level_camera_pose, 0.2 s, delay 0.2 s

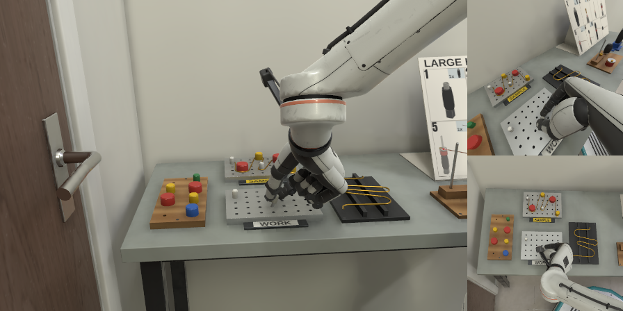R 78 333 712, -49 79 38, 81 24 54, 0, tips 22 51 176, 23 80 178, 9 64 89, -14 61 80, -31 59 72. Camera 1196, -1 33 94, 100 3 0
R520583428451579538581524554000t500500500i500500500m500500500r500500500l500500500

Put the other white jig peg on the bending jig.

R517584427466581549583501556000t500506498i501493498l501500500
